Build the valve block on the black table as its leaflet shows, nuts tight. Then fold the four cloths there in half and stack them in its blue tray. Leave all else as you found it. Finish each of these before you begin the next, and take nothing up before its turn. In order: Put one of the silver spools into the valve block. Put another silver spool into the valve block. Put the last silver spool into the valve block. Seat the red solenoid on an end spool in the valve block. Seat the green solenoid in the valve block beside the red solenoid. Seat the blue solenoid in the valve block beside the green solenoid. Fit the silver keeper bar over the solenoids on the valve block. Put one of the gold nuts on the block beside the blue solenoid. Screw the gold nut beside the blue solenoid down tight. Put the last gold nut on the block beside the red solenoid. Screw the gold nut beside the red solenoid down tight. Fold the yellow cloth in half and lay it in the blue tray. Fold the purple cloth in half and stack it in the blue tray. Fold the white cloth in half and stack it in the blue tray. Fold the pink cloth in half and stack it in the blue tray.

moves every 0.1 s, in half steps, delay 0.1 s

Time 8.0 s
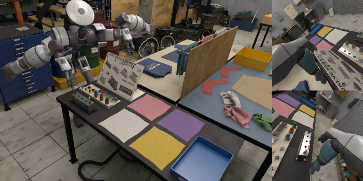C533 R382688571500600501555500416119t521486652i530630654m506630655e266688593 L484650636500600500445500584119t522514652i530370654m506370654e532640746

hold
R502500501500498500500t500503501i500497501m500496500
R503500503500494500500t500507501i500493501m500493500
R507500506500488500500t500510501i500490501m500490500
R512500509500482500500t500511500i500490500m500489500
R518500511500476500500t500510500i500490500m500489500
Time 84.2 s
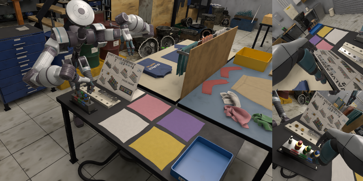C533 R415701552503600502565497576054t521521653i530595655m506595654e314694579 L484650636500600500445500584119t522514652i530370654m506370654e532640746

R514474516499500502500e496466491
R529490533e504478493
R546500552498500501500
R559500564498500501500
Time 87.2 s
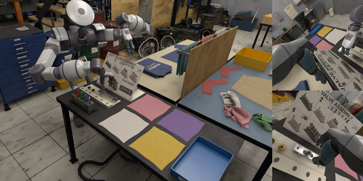C533 R451711591500600499565501576054t521521653i530595655m506595654e329679575 L484650636500600500445500584119t522514652i530370654m506370654e532640746

R500500500e488436492
Re489446495
hold
hold
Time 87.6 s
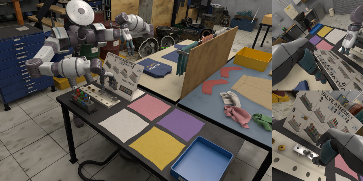C533 R451710591500600499565501576054t521521653i530595655m506595654e326667573 L484650636500600500445500584119t522514652i530370654m506370654e532639746

hold
R500506500
R500514500
R500528500e500506500
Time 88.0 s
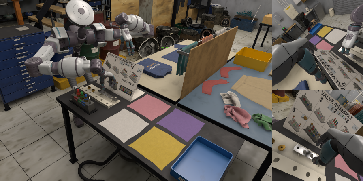C533 R450711591500600500565500576054t521521653i530595655m506595654e326666573 L484650636500600500445500584119t522514652i530370654m506370654e532639746

R501540498
R502550499
R502556499
R502554501
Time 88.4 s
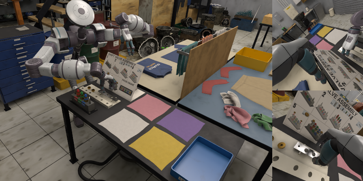C533 R451718591500600500565500576054t521521653i530595655m506595654e326669573 L484650636500600500445500584119t522514652i530370654m506370654e532640746

R500548500e499518502
R500534500
R500522500
hold
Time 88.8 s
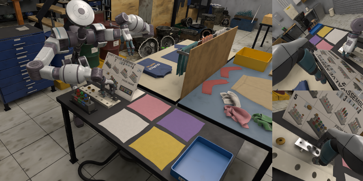C533 R451728591500600500565500576054t521521653i530595655m506595654e326673574 L484650636500600500445500584119t522514652i530370654m506370654e532640746

hold
hold
hold
Rt500502500i500498500m500499500
Rt500505500i500495500m500496500
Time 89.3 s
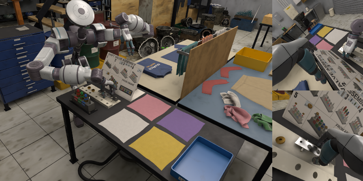C533 R451729591500600500565500576053t521521653i530595655m506595654e326674574 L484650636500600500445500584119t522514652i530370654m506370654e532640746

Rt500505500
Rt500505500i500495500m500496500
Rt500504500i500495500m500496500
Rt500504500i500495500m500496500
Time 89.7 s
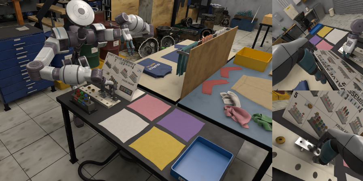C533 R451729591500600500565500576043t521527653i530589655m506591654e326674574 L484650636500600500445500584119t522514652i530370654m506370654e532640746

Rt500504500i500495500m500496500
Rt500504500i500495500m500496500
Rt500504500i499500500m500496501
Rt500499500i500501500m500496501
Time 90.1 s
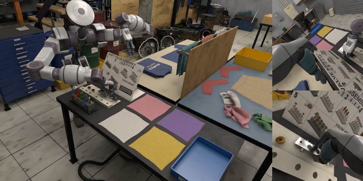C533 R451729591500600500565500576034t522530653i530584655m506585654e326674574 L484650636500600500445500584119t522514652i530370654m506370654e532640746

Rt500501500i500498500m500501500
Rt500507499i500493499m500499499
Rt501515497i500489498m500496498
Rt501520495i500487496m500494498
hold
Rt501519495i499486496m500494498
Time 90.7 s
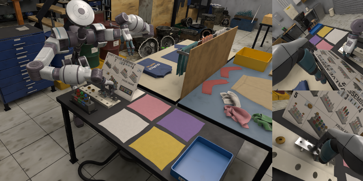C533 R451729591500600500565500576031t522532653i530583655m506584654e326674574 L484650636500600500445500584119t522514652i530370654m506370654e532640746

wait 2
R501496498
R501492498
R502484501
R499476502
R500474500
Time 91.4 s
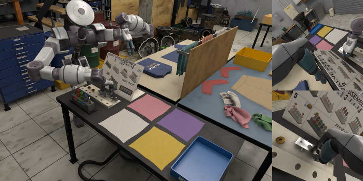C533 R451728591500600500565500576031t521532653i529583654m506584654e326673574 L484650636500600500445500584119t522514652i530370654m506370654e532640746

R499476498
R497470497
R493458494e492478498
R488448491e490470497
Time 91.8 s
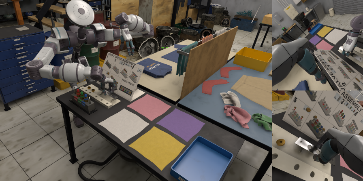C533 R451723590500600500565500576031t521532653i529583654m506584654e326671574 L484650636500600500445500584119t522514652i530370654m506370654e532640746

R482444489e484470498
R477444486e484474498
R470446480e480478499
R466446474e469478500
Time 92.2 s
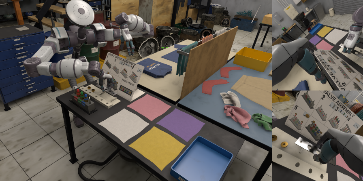C533 R447712588500600500565500576031t521532653i529583654m506584654e323666573 L484650636500600500445500584119t522514652i530370654m506370654e532640746

R460450473e465478501
R454454469e467482501
R453458469e462482502
R451466466e464484503
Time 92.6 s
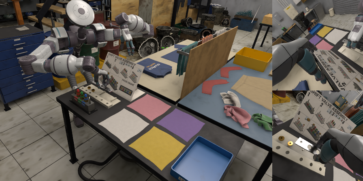C533 R439702583501600500565500576031t521532653i529583654m506584654e316662573 L484650636500600500445500584119t522514652i530370654m506370654e532640746

R451474466e466488503
R451482466e464494505
R449488466e464496505
R448494463e461498506
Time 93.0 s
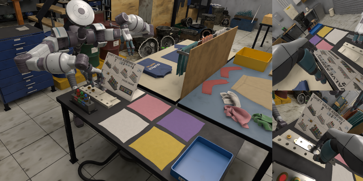C533 R430697576501600500565500576031t521532653i529583654m506584654e308660574 L484650636500600500445500584119t522514652i530370654m506370654e532639746

R446494461e463498507
R445496458e461498508
R444496460e465498507
R448498463e467498508
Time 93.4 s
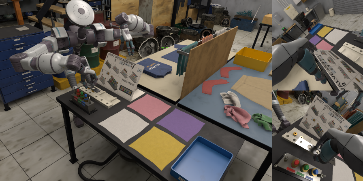C533 R419696568501600500565500576031t521532653i529583654m506584654e300660576 L484650636500600500445500584119t522514652i530370654m506370654e532639746

R457498468
R468512473
R477526477
R486528484
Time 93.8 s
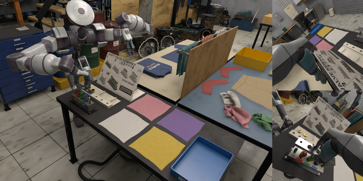C533 R409696561501600500565500576031t521532653i529583654m506584654e294660577 L483650636500600500445500584119t522514652i530370654m506370654e532639746

R492520490
hold
R500502500
Rt503519495
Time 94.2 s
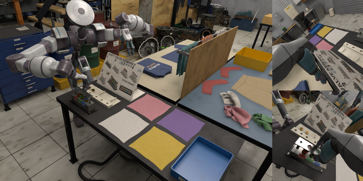C533 R407701559500600500565500576031t521532653i529583654m506584654e293662578 L484650636500600500445500584119t522514652i530370654m506370654e532639746

hold
hold
hold
R499500502
